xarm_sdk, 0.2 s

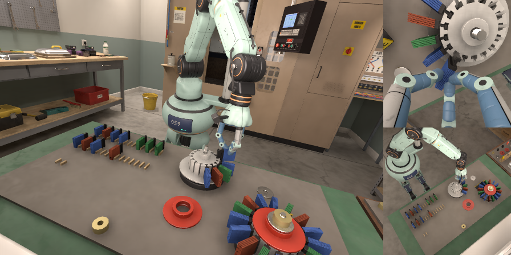R 416 317 912, 4 0 -100, -89 -45 -4, 6, tips 0 -14 146, 5 7 144, -5 7 143. Base. Camera 971 350 1208, -88 -26 -40, -33 94 11
arm.set_servo_cartesian([416.1, 317.4, 912.4, -178.0, -1.0, -63.1])
arm.set_gripper_position(33)
arm.move_thumb(0.0, -14.2, 145.7)
arm.move_index(4.9, 7.5, 143.8)
arm.move_middle(-5.2, 7.5, 142.8)
base.move(0.0, 0.0, 0.0)

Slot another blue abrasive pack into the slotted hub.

arm.set_servo_cartesian([416.2, 317.4, 909.2, -178.0, -1.3, -63.1])
arm.set_gripper_position(165)
arm.move_thumb(0.0, 15.8, 125.8)
arm.move_index(-22.7, -13.1, 115.4)
arm.move_middle(21.0, -12.5, 116.5)
